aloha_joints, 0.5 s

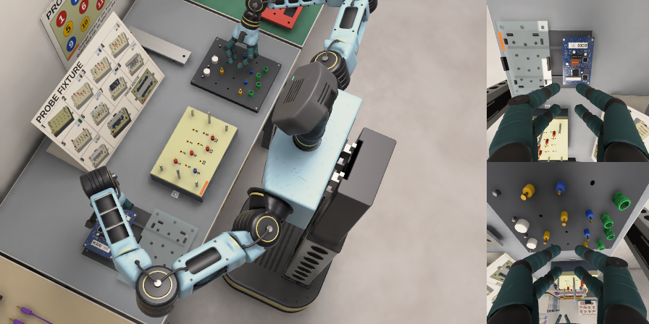R joints 66 93 -86 112 -65 62 12, 374 -327 87, 4 51 -86, -100 8 0, 19, tips 19 -17 131, 19 18 131, -19 18 131, -19 -17 131. L joints 117 63 -119 106 -80 82 38, 461 299 179, 0 0 -100, 100 -2 0, 22, tips 19 19 131, 19 -19 131, -19 -19 131, -19 19 131. Torso joints 769. Base. Camera 11 568 1672, 12 -34 -93, -91 -42 4
[2.047, 1.098, -2.077, 1.849, -1.390, 1.440, 0.669, 0.20, 0.019, 0.019, 0.131, 0.019, -0.019, 0.131, -0.019, -0.019, 0.131, -0.019, 0.019, 0.131, 1.157, 1.623, -1.493, 1.959, -1.133, 1.080, 0.211, 0.17, 0.019, -0.017, 0.131, 0.019, 0.018, 0.131, -0.019, 0.018, 0.131, -0.019, -0.017, 0.131, 0.769, 0.000, 0.000, 0.000]

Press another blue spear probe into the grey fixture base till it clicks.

[2.048, 1.098, -2.078, 1.849, -1.390, 1.440, 0.669, 0.20, 0.019, 0.019, 0.132, 0.019, -0.019, 0.131, -0.019, -0.019, 0.131, -0.019, 0.019, 0.131, 1.069, 1.536, -1.546, 1.672, -1.050, 1.084, -0.113, 0.17, 0.019, -0.017, 0.131, 0.019, 0.018, 0.131, -0.019, 0.018, 0.131, -0.019, -0.017, 0.131, 0.769, 0.000, 0.000, 0.000]
